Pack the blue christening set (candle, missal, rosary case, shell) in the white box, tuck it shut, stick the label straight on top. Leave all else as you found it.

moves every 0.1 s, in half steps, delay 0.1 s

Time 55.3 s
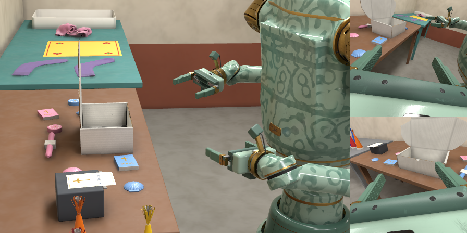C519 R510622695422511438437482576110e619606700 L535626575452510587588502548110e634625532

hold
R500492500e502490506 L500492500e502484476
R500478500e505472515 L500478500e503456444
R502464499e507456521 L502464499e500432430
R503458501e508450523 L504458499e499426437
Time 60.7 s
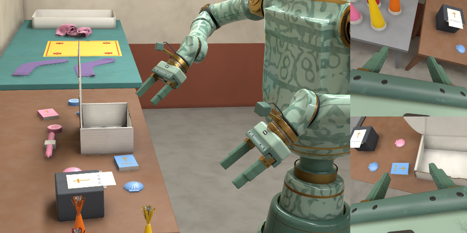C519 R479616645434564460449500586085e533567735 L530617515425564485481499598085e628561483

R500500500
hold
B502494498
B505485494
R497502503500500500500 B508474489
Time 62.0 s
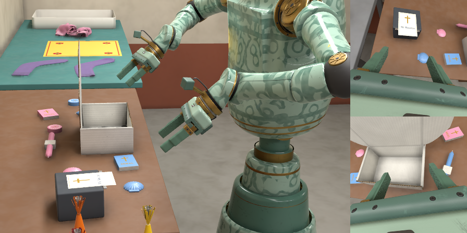C519 R455617704429564470461500592085e521567786 L488617569423564495494500600085e580561523

B516442477
B514448479
B513455482
B510466486
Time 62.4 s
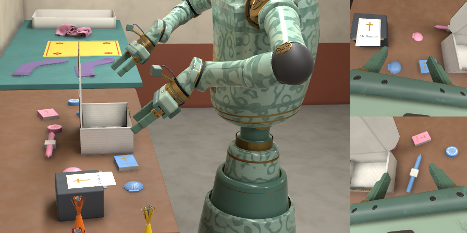C519 R447617733427564474467500594085e518567810 L471616595423564500500500600085e561561544

B507476490
B504486495
hold
hold
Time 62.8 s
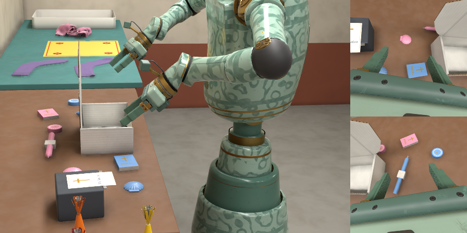C519 R445617742427564476469500595085e518567818 L466616604423564501502500600085e555561551

hold
E508500
E532500
E565500
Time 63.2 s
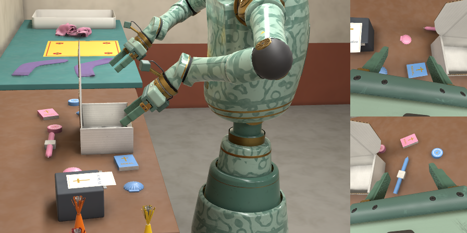C519 R445617741427564476469500595085e518567818 L466617603423564502502500600085e555561551

E597499
E616499
E617499
E599500
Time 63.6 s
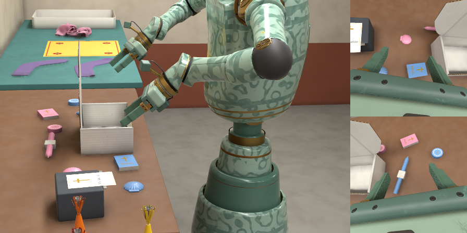C519 R445617741427564476469500595085e518567817 L466617603423564502502500600085e555561551

E566500
hold
hold
hold
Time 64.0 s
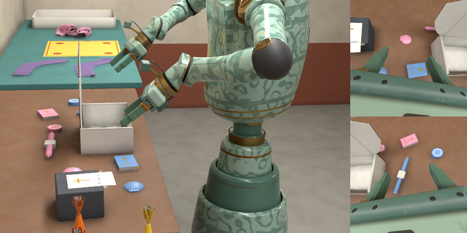C519 R445617741427564476469500595085e518567817 L466617603423564502502500600085e555561551

hold
hold
hold
R495510493501506492481 L502516512501492496525
R488522484500514484500 L502534527501486492500
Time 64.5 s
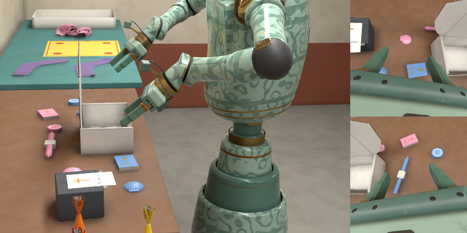C519 R445617741428565477470500595080e517568817 L467618604424565500500500600102e554563551

R479534475501520478500 L500552538502478488500
R478540470502522474500 L503562547500474486500
R479540467502524472500 L505562549500472484500
R479540467502526472500 L507558548500474484500
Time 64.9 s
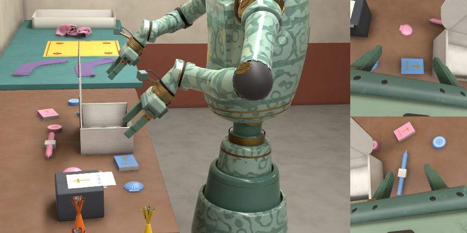C519 R440625735438578488486504599066e507582806 L467630613432572488482499598110e544581560

R479542467502526470500 L505548537502478488500
R481540467504524470500 L502534525501486492500
R483538467504524472500 L502516514501492496500
R482534469502522474500
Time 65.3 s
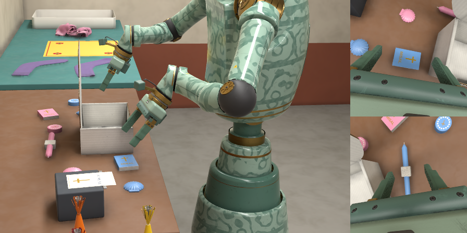C519 R436633728453588499503502600066e499590794 L467638619438577481471500596110e539590567

R486528474501518480500
R491520480502514486500
R497510492501508492500
R500502498
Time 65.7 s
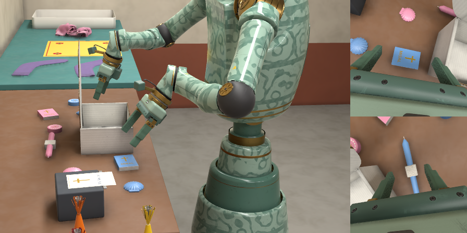C519 R433639723466594506516500599066e491593781 L467638619439577481470500596110e539591568

L502500500
hold
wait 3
R500498502
hold
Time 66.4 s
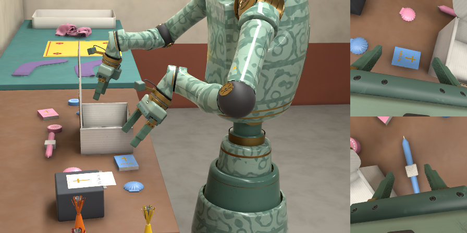C519 R433639724466594505516500599066e492593781 L468638619438577481471500596110e539591568

hold
R502498500
hold
R502510500500498500500 L500504500499500504500
R504532503 L498514502496500512500
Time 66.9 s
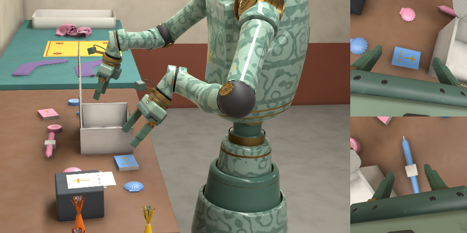C519 R433640724466594505515500599066e492593781 L467638619438576481471500596110e539591568

R506548503500498500500 L496528501493500519500
R506556503500496500500 L493538503492500525500
R504552501 L493538503492500527500
R502546500 L495536503492502525500
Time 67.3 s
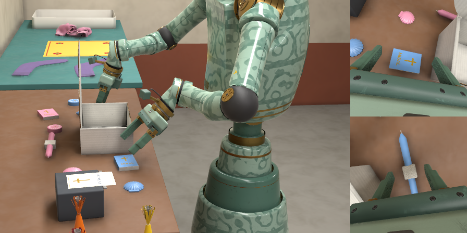C519 R434651724466594505513500599066e495596781 L466645619426564477470500595110e542596571

R500536500 L496534501495502519500
R500530500 L496534501
R500522502 L498534500499500504500
L496532499
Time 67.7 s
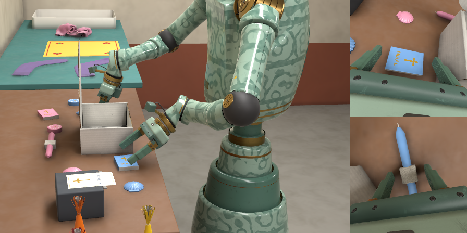C519 R434658724466594505513500599066e496598779 L465653619421556476471500596110e543599574

L496522499
L498510498
L502502500
hold
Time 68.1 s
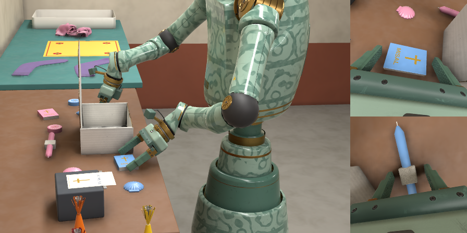C519 R434658724466594505513500599066e496598779 L464656619421556476471500596110e543600575

R500500500500500500460
R500500500500500500460
R500498498500500500460
R502498500500500500490
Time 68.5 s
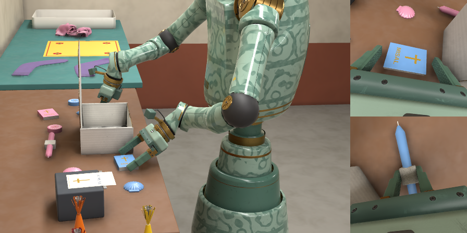C519 R434658724466594505513500599033e496598779 L464656619421556476471500596110e543600575

R500498500500500500490 L500498500500500500460
R500500500500500500490 L500498500500500500460
L500500500500500500460
L500500500500500500490
L500500500500500500490
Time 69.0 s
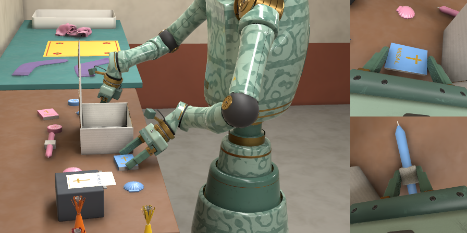C519 R434658724466594505513500599033e496598779 L464656619421556476471500596084e543600575

L500500500500500500490
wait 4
R500470500 L500478500
R502440500500502500500 L500456500
R506420503498508500500 L500436498
R509410505496516497500 L500430500e497480481
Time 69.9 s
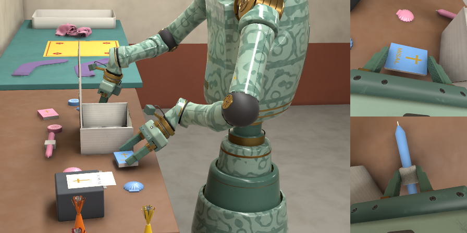C519 R434650724466594505514500599033e494596781 L464650619421556476471500596084e543598572

R513412510497526495500 L500440500
R515420510497534493500 L500458500
R518430503495538493500 L500478500
R520438491495540493500 L500492500
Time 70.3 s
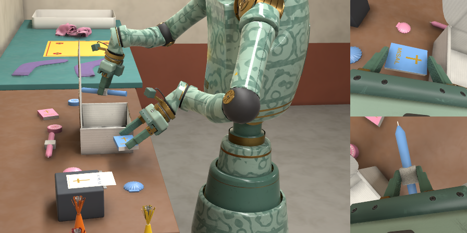C519 R437633726470595508534503594033e490591783 L464639619421556476471500596084e542595570

R518452474495538493500
R516464458495538493500
R517478442495538493500
R516490430495538493500
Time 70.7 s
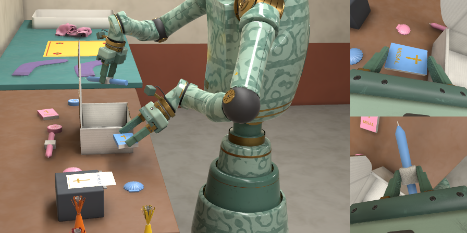C519 R441624720477597511559504581033e482586776 L464639619421556476471500596084e542595570

R516496421493538493500e465490434
R516498419493538493500e470490431
R516498419493538495500e472488431 L500498500
R516498419495538495500e476486432
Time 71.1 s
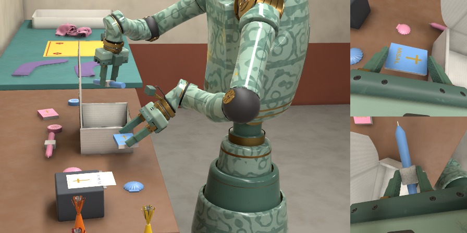C519 R444623703486598513579504561033e475583761 L464639619421556476471500596084e542595570

R516498419493538495500e482486431
R516498419493538495500e488488432
R516500421493536495500e492490432
R515506425493536495500e496494433
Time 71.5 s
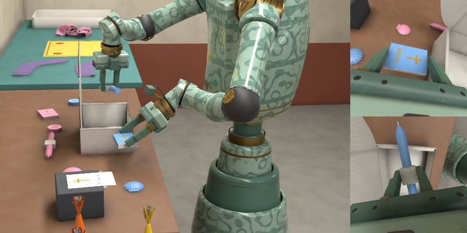C519 R448623686493599511593502536033e472580746 L464639619421556476471500596084e542595570

R512518435495532495500e506508442
R512538449494524497500e517522452
R509562469496512499500e527538470
R504580488498504500500
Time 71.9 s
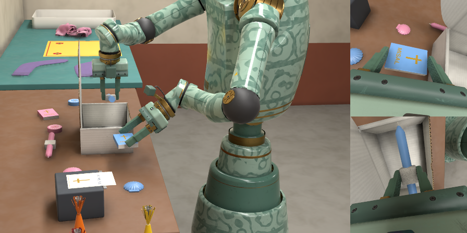C519 R450629673499600509599500516033e475584735 L464639619421556476471500596084e542595570

R500590500
R500588502
R500574502
R500556502
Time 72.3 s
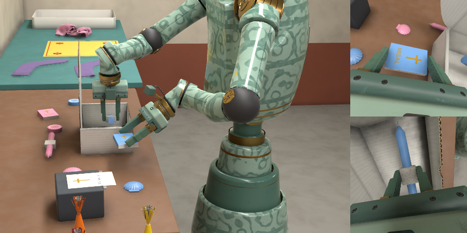C519 R450648672500600509599499515033e481592733 L464639619421556476471500596084e542595570

R500546502
R502538502
R501526504
R499512504498500502512
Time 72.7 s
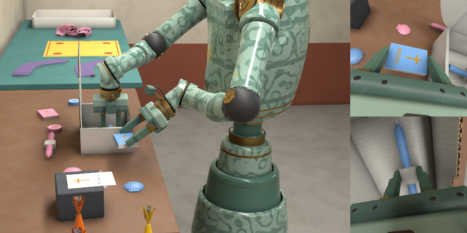C519 R450656672499600510599500515034e483594731 L464639619421556476471500596084e542595570

hold
hold
hold
hold
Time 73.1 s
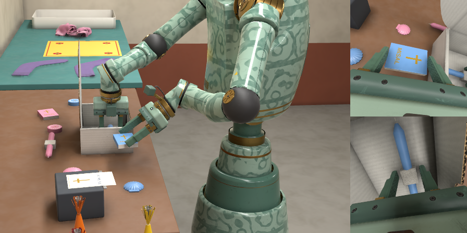C519 R450657672498600509599500515046e483594732 L464639619421556476471500596084e542595570

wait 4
L502498502
hold
hold
hold
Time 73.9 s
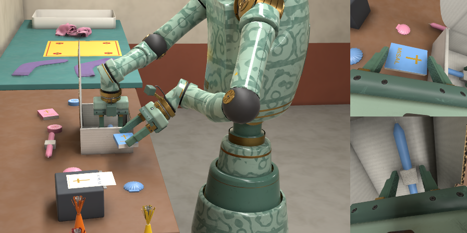C519 R450657672498600509599500515046e483594732 L464638620421556476471500596084e542595570

R500472500
R500440500
R500412500 L500498500
R500402502500498498536
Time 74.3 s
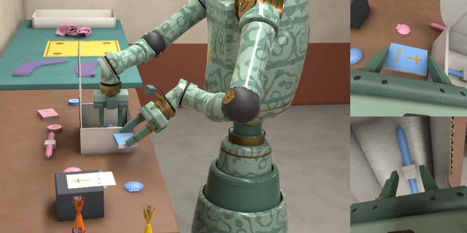C519 R450646672498600508599501515046e480591734 L464638620421556476471500596084e542595570

R496406512502494500500
R492422527503488505500 L500496502
R486452542507478507500 L487480516501502496500
R480480554510470512500 L473462532501504492500
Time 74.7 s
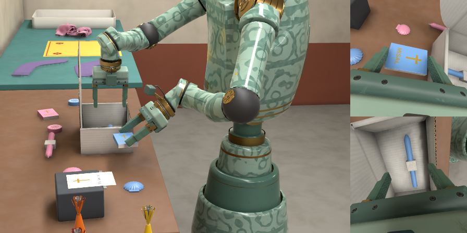C519 R448631678494599510597504524082e475585740 L463637621421557476471500596084e541596571

R477494561512466514500 L460446549502506488500
R478498566512466514500 L451432559504508486500
R479498564510466512500 L445432569504508484500
R477498563510466512500e512514554 L441444574502508484500
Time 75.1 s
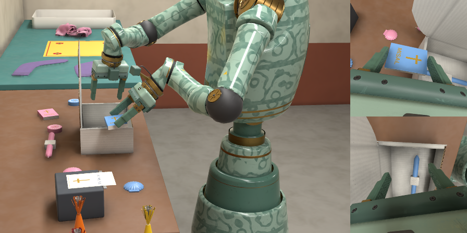C519 R443630691481597515587510548082e475586751 L453624632426565482476500597084e528598580

R477498563510466514500 L436470579502508484500e416502575
R477500561510466514500 L433498581504508484500
R477498561510466514500 L438524578504510486500
R477498559510468514500 L445546571504508486500
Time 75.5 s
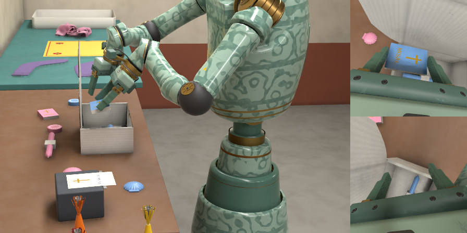C519 R439630702469594515573513567082e478588760 L441622647433573487481501598084e515598592

R477498559512468516500 L463568547503506492500
R477498561512466516500 L482580524
R479498560510466514500 L497590508
R479496560510466514500 L502588500
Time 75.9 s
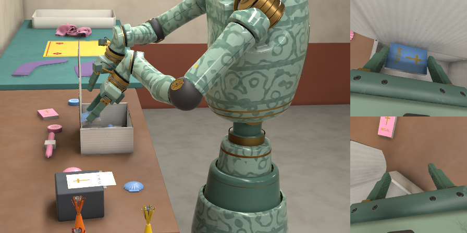C519 R433629717454588512550514586082e484586777 L434639656437577490485500599084e510599603

R477498559510466514500 L504574499
R477498559510466514500 L504558499
R475500557510466514500 L504548499
R473500557510466514500 L502538498
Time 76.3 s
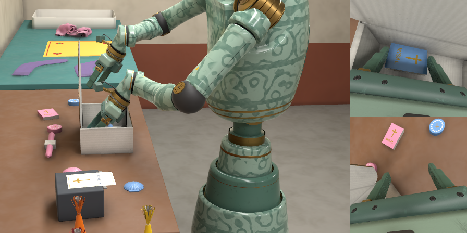C519 R428629729443582506525511596082e490582791 L434652656436576490485500599084e512601604

R469504560508466513500 L502522498
R464510565508468513500 L502510498500500498513
R453518574508474511500
R442524580507476509500
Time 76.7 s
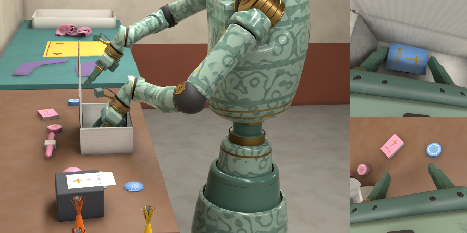C519 R420632743436576497502505600082e496575802 L434655656436576490485500599097e512602605

R437526582505478509500
R438526576505480509500
R451522557505484509500
R463516543503490507500
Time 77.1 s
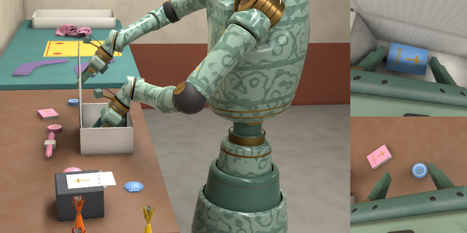C519 R407637758432573490487501599082e498572805 L434655656437577490485500599097e512602605

R480506523
R495500507500498500500
hold
hold
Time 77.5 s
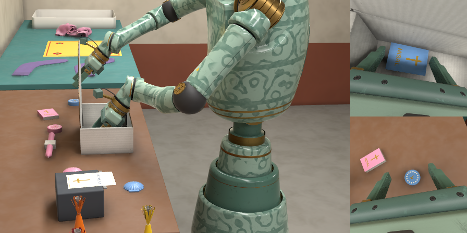C519 R405638761432572489484500599082e498572805 L434655656437577490485500599097e512602605

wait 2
R500500498
R501502496
hold
R502500500
hold
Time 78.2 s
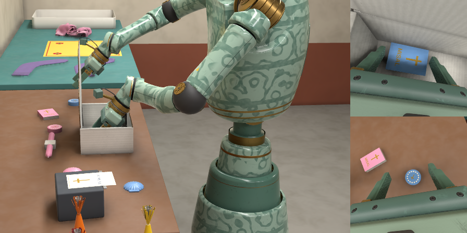C519 R405638761432572489484500599082e498572805 L434655656437577490485500599097e512602605

hold
R498520500 L500474500
R496542499 L500446500
R496554499 L500420500
R496554501 L501406496500500500489
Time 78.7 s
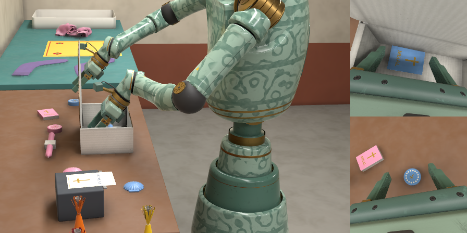C519 R404646761432572489484500599082e497576802 L434645656436577491485500599097e511600603

R496548499 L508402485500498500500
R496540499 L517410470
R496532499 L531436444498494500500
R496526499 L544464422498492500500
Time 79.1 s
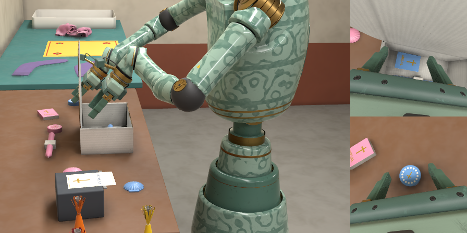C519 R403655761432572489484500599082e496581798 L438627650436576489483500599086e512598596

R500516500 L552478409500492500500
R502504498500500500460 L554484407500492498500
R502498500500500500460 L554490407500492498500
R500498500500500500460 L554496407500492500500
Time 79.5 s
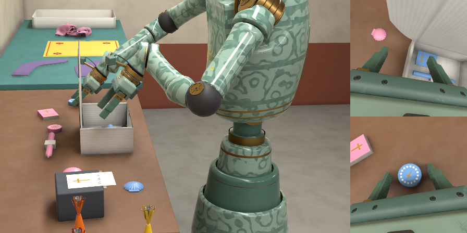C519 R403657761432572489484500599048e495582797 L449623631437576486478500598086e523595580

R500498500500500500460 L556506405500492500500
R500498500500500500490 L556512405498490498500
R502498500500500500490 L554520409498492498500
R502500500500502500490 L551528413500492500500
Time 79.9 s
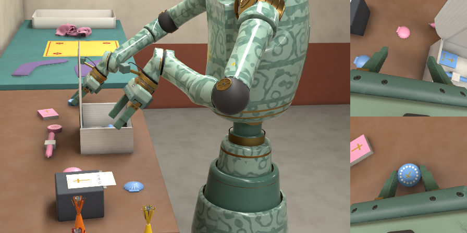C519 R403657760432572489484500599048e495582797 L459625614438576483473500596086e535589568

L551534415500492500500
R500498500 L551540413500492500500
L551540416500494500500
L548536424500494498500
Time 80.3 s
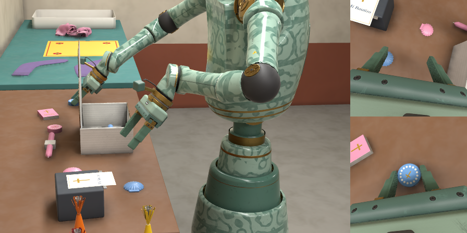C519 R403657761432572489485500599048e495582797 L471634593439576479468500595086e554574555

L537528441500494498500
R500500500 L526520457
L514510476498498500500
hold
